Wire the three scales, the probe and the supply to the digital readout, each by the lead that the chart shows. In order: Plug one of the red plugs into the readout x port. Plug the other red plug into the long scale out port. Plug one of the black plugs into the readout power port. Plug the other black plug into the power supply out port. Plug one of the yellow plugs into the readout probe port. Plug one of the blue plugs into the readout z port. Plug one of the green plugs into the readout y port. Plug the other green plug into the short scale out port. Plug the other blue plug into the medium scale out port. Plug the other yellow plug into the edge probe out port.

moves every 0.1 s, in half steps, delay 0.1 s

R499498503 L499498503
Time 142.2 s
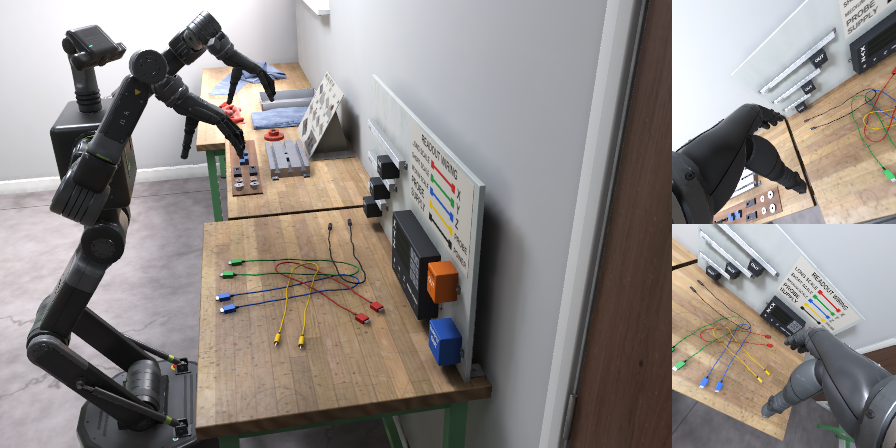C527 R430619573500600500598500521096t515488623i521606624m504606625r487607622l472604602e367631542 L437619681500600500402500478096t515512623i521394624m504394625r487393622l472396602e383593746

R499504503e504510500 L499504503e513520495
R499518503e512530502 L499520503e530556494
R502536504e517550504 L501540502e542588491
R503550503e516560502 L503552503e545602488
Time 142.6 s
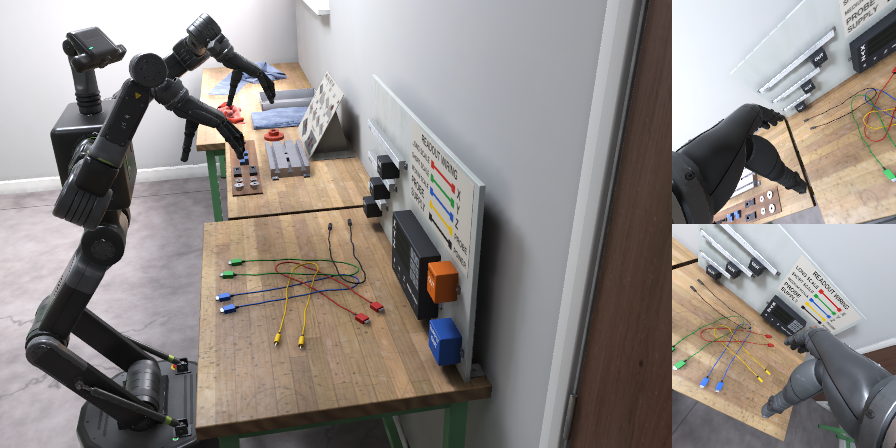C527 R430620573500600500598500522096t515488623i521606624m504606625r487607622l472604602e368633543 L437620681500600500402500478096t515512623i521394624m504394625r487393622l472396602e385597746

R501552502e512560502 L502552504e540598486
R499546503e512558502 L499548503e534592484
R497536503e522554506 L496538502e528582480
R496518502e532544509 L496520502e516552482
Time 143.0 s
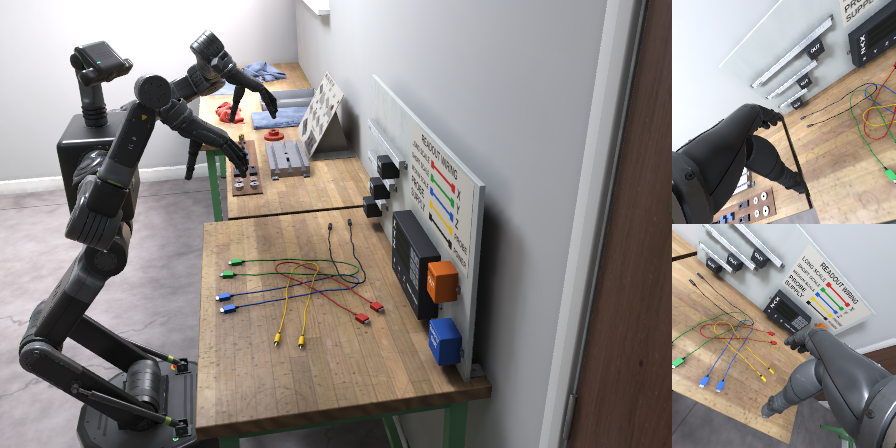C527 R431632573500600500598500521096t515488623i521606624m504606625r487607622l472604602e370645543 L438632681500600500402500478096t515512623i521394624m504394625r487393622l472396602e393618745

R496504502e525524507 L496504502
hold
hold
hold
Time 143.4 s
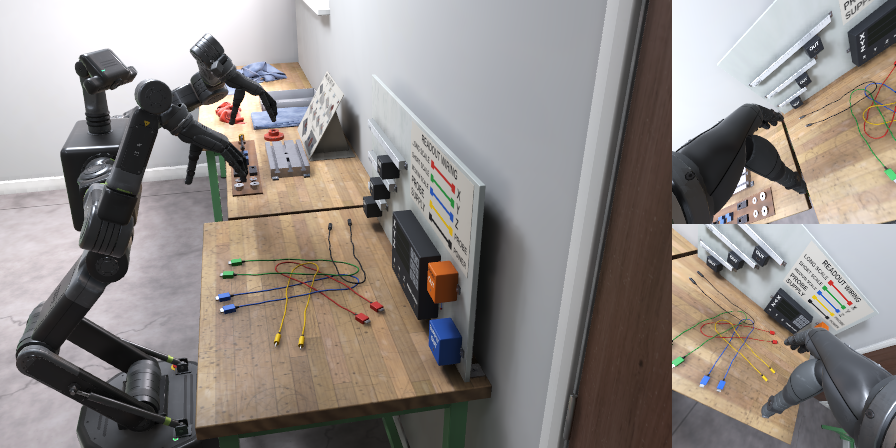C527 R430634573500600500598500521096t515488623i521606624m504606625r487607622l472604602e375651545 L437634681500600500402500478096t515512623i521394624m504394625r487393622l472396602e395624743

hold
E502500
E519499
E548497
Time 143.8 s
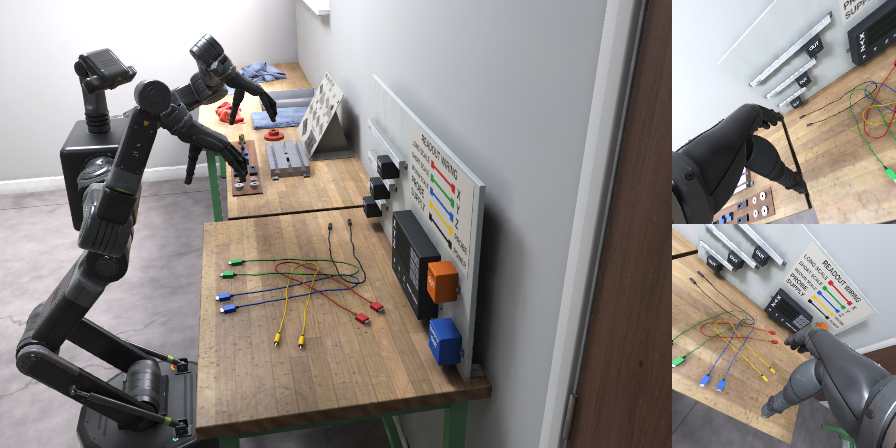C527 R430634573500600500598500521096t515488623i521606624m504606625r487607622l472604602e375651544 L437634681500600500402500478096t515512623i521394624m504394625r487393622l472396602e395624743

E582494
E605492
E610492
E592493
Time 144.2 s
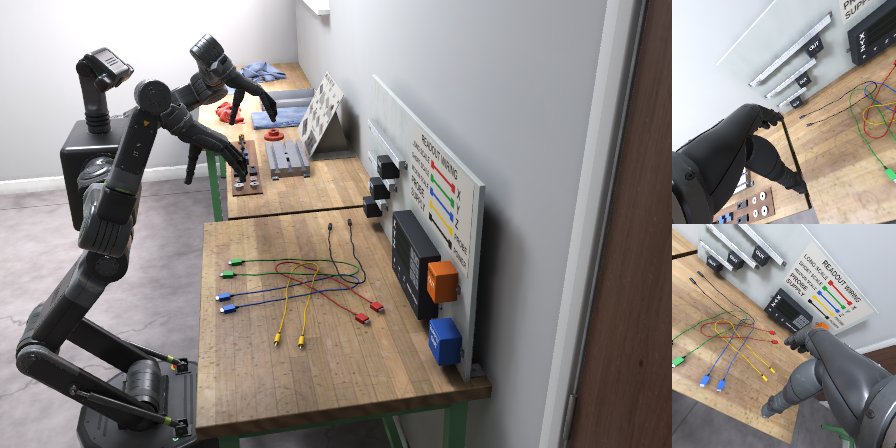C527 R430634573500600500598500521096t515488623i521606624m504606625r487607622l472604602e375651544 L437634681500600500402500478096t515512623i521394624m504394625r487393622l472396602e395624743

E560496
hold
hold
hold
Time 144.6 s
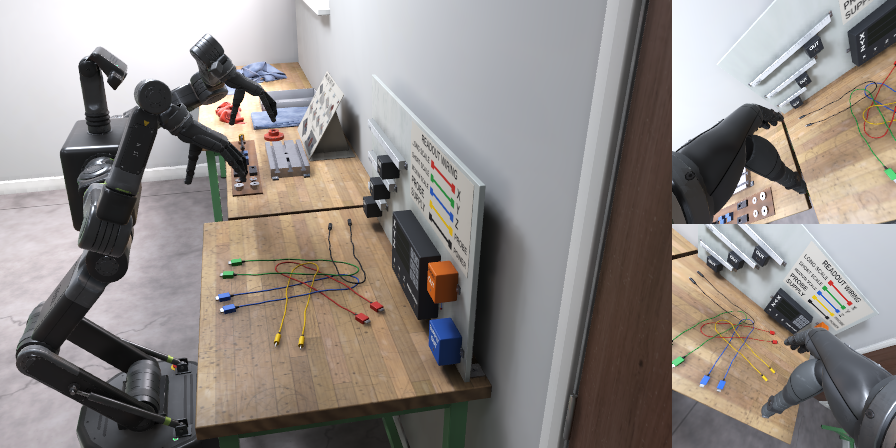C527 R430634573500600500598500521096t515488623i521606624m504606625r487607622l472604602e375651544 L437634681500600500402500478096t515512623i521394624m504394625r487393622l472396602e395624743

hold
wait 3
B500495500
B501487499
B502476498
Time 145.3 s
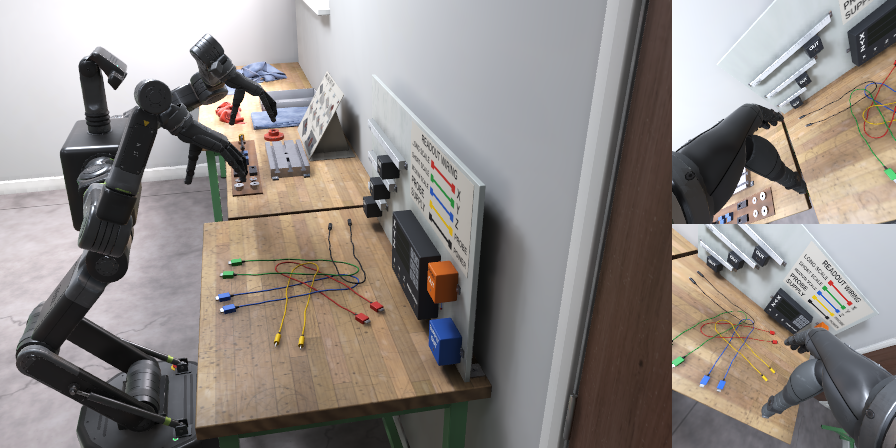C527 R430633573500600500598500521096t515488623i521606624m504606625r487607622l472604602e375651544 L437634681500600500402500478096t515512623i521394624m504394625r487393622l472396602e396624742

B502467496
B503459496
B503453495
B503449495
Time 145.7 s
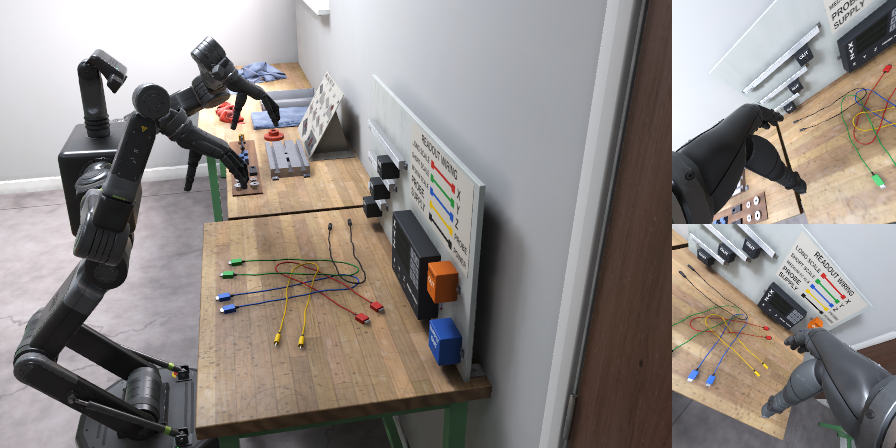C527 R433633560500600500598500520096t515488623i521606624m504606625r487607622l472604602e377651531 L441634668500600500402500479096t515512623i521394624m504394625r487393622l472396602e400624729

B503446495
B504445495
B504445495
B504449495
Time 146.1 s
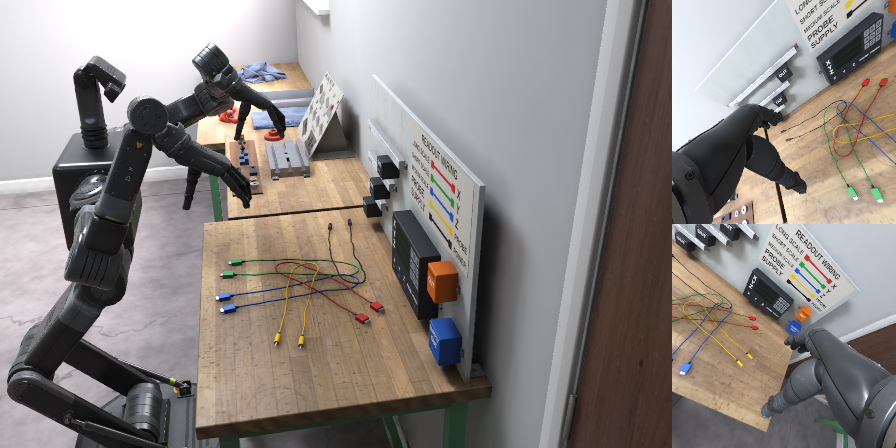C527 R437634536500600500598500519096t515488623i521606624m504606625r487607622l472604602e381651509 L447634644500600500402500481096t515512623i521394624m504394625r487393622l472396602e407624707

B503454496
B502460496
B502467497
B502476498
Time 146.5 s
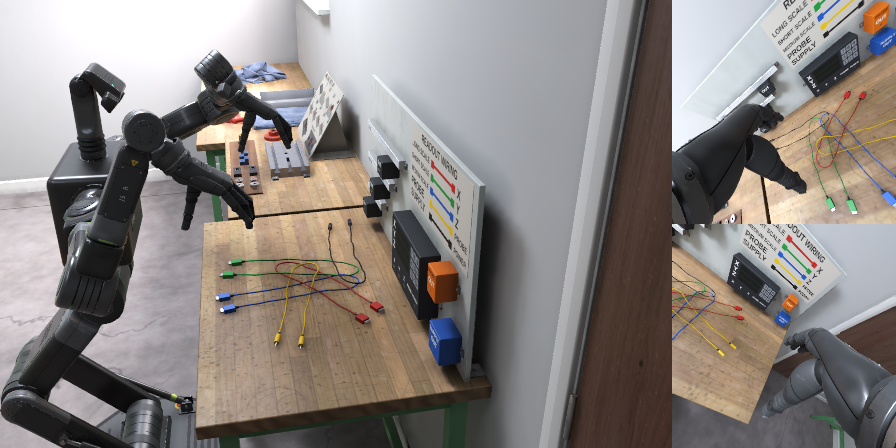C527 R442634515500600500598500518096t515488623i521606624m504606625r487607622l472604602e385651489 L453634623500600500402500482096t515512623i521394624m504394625r487393622l472396602e413624687

B501486499
hold
L497498508
hold
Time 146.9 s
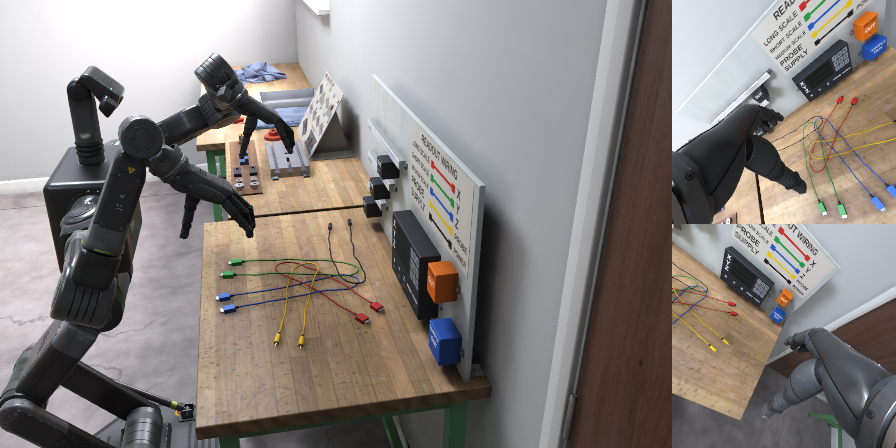C527 R443634508500600500598500517096t515488623i521606624m504606625r487607622l472604602e387651482 L454634615500600500402500482096t515512623i521394624m504394625r487393622l472396602e415624680

hold
hold
hold
hold
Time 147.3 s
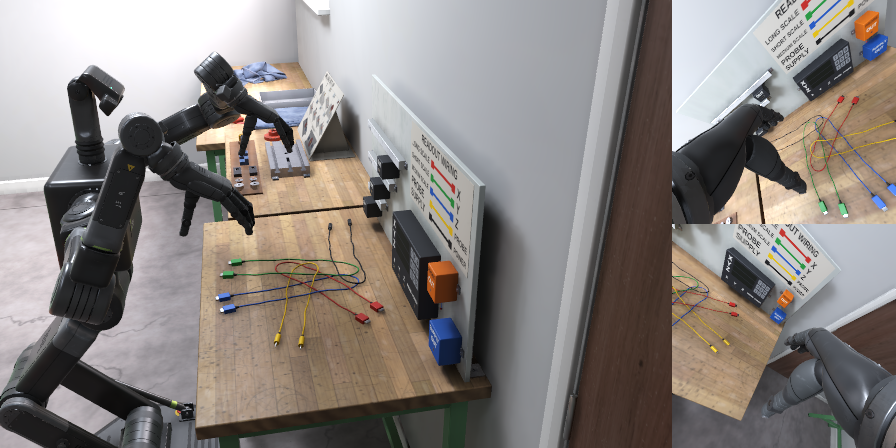C527 R442634509500600500598500517096t515488623i521606624m504606625r487607622l472604602e386651482 L454634616500600500402500482096t515512623i521394624m504394625r487393622l472396602e415624680

hold
hold
hold
hold
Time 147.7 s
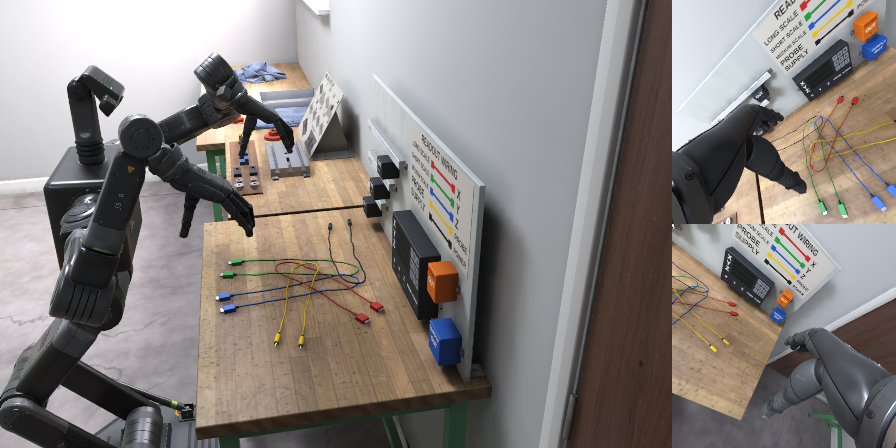C527 R443634509500600500598500517096t515488623i521606624m504606625r487607622l472604602e386651482 L454634616500600500402500482096t515512623i521394624m504394625r487393622l472396602e415624680

Lm500503500
Li498500500m500520498r500513502l500503502
Li496500500m500547483r501546492l502524507
Li495500500m502556459r502561468l506556494
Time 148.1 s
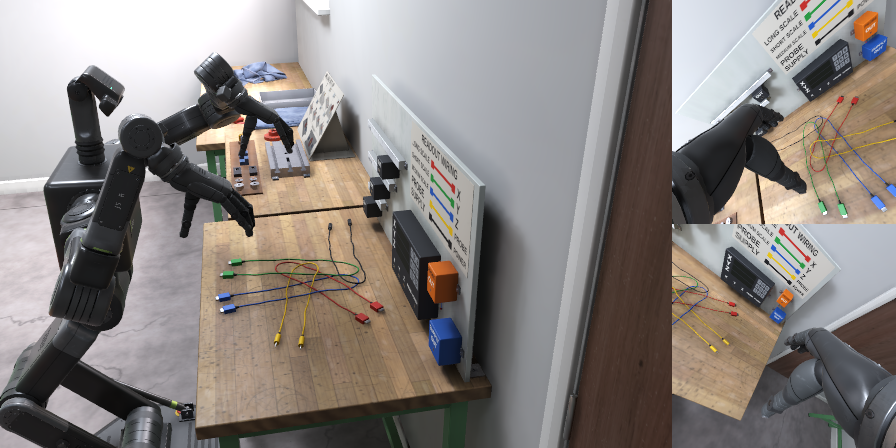C527 R443634509500600500598500517096t515488623i521606624m504606625r487607622l472604602e386651482 L454634616500600500402500482096t515512623i521394624m504400625r487396622l472396603e415624680

Lm502539454r502550450l507561465
Li498500500m502516467r501520456l504538454
Lr501504475l501510464
Ll501500488
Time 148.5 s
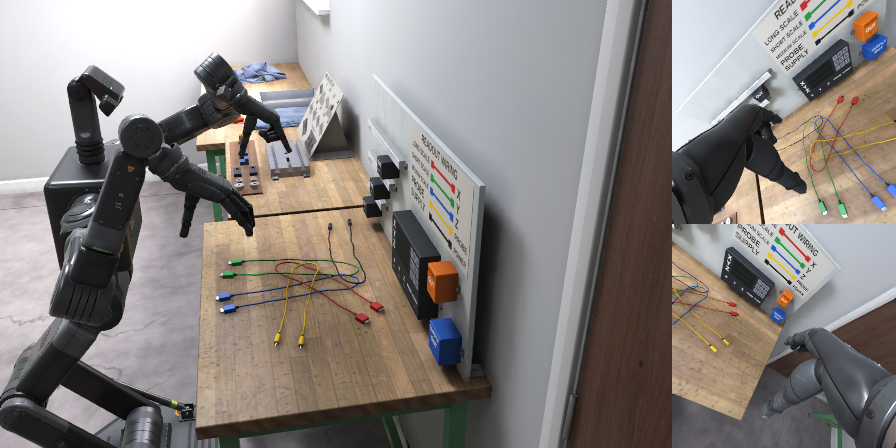C527 R443634509500600500598500517096t515488623i521606624m504606625r487607622l472604602e386651482 L454634616500600500402500482071t515512623i516396624m506456578r490460576l479462575e415624680

Lm500500499l501500498
Rm500497500 Lr500500498l501500498
Ri498500500m500480498r500487501l500497502 Ll500500498
Ri496500500m500453483r500460494l502476507
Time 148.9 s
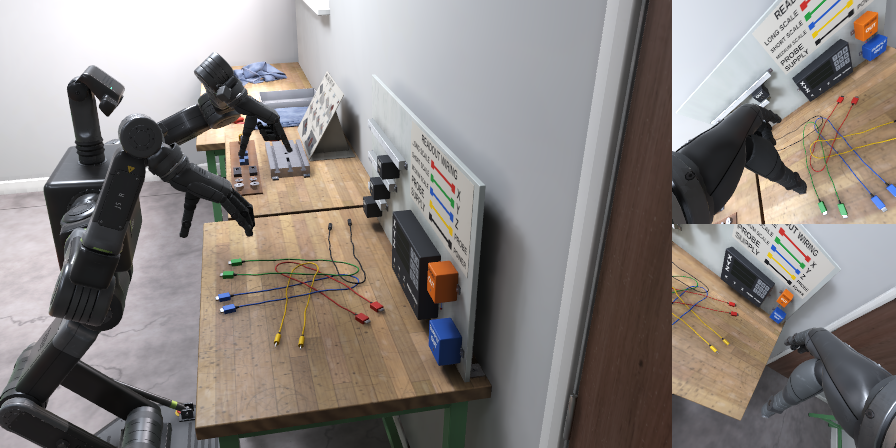C527 R443634509500600500598500517096t515488623i521606624m504604625r487606622l472604602e386651482 L454634616500600500402500482072t515512623i516395624m506457575r490460567l479462561e415624680

Ri495500500m502444459r502439468l506444494 Ll500499499
Rm503460454r503449451l507439465
Ri498500500m502484467r502476453l504462454
Rr501495474l501490464
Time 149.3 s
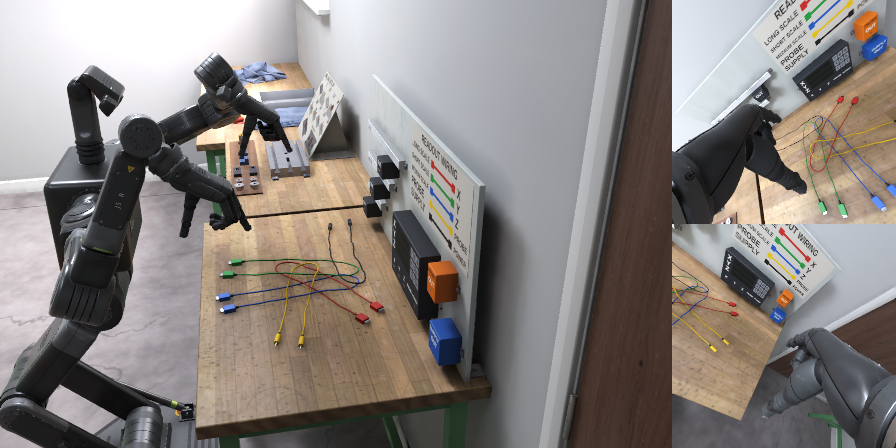C527 R443634509500600500598500517071t515488623i516604624m506544582r490541583l478540585e386651482 L454634616500600500402500482072t515512623i516395624m506457575r490460566l479461560e415624680

Rm500500496l501500488
Rt500501500i500499500r500500497l501501495 Lt500499500i500501500
R510508514496498499500t500506501i500493501 L493506517504506501500t500494502i500506502e497498516
R526524529492496499500t500512501i500489501 L488516536508514501500t500488501i500511501e491494541
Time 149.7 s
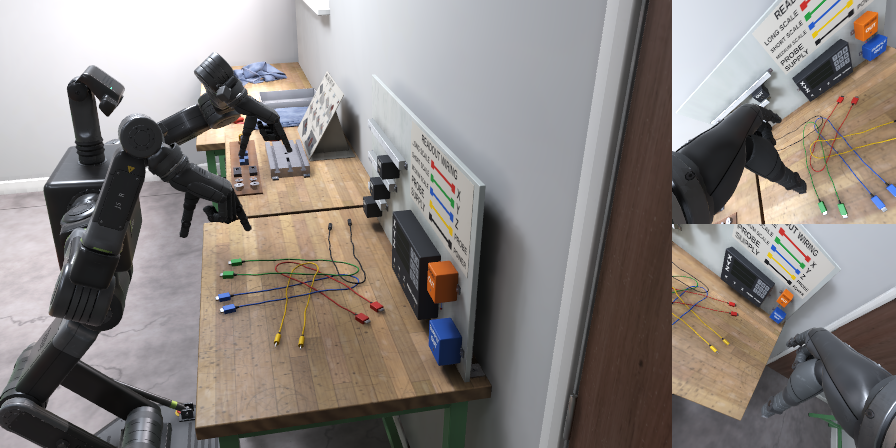C527 R443634509500600500598500517070t515489623i516604624m506544575r490540566l479538561e386651482 L454634616500600500402500483070t515511623i516396624m506457575r490460566l479461560e415624680

R541542548486492498500t500515501i500486501 L482528560514522500500t500485501i500515501e480488572
R554554562484490497500t500513500i500486500 L477536575516526501500i500512500e466482592
R562558567483490495500t500512500i500487500 L472540582518530501500t500490500i500510500e455476598
R562562567481490495500t500514500i500487500 L471542584520532499500t500488500i500512500e445474596
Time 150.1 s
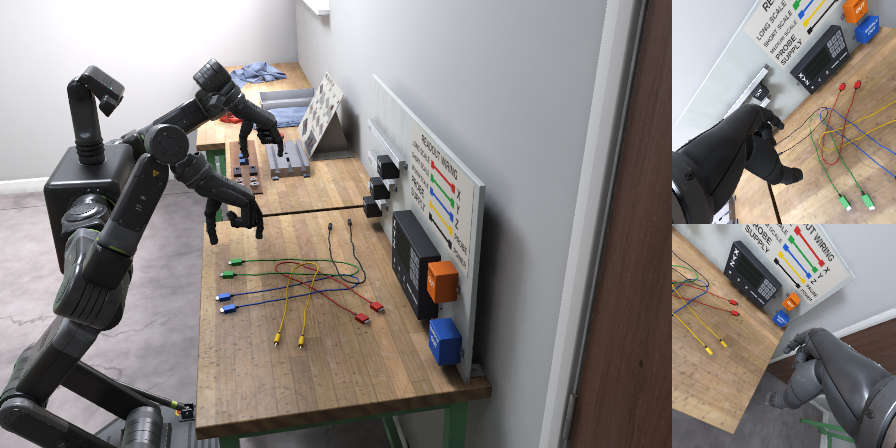C527 R452643518502600491597500523045t515505624i516587625m506544575r490540566l479539560e388652483 L450640629500599510400501498047t515496625i516411625m506457575r490460566l479461560e411622693

R560562567481488495500t500514500i500488500 L469542584520532499500t500487500i500511500e448492591
R560564565481488495500t500511500i500490500 L469542584521532497500t500490500i500511500e455516588
R562562565481488493500t500507500i500495500 L469542584521532497500t500491500i500505500
R564562568479488490500t500501500i500497500 L469542584519532495500t500498500i500505500
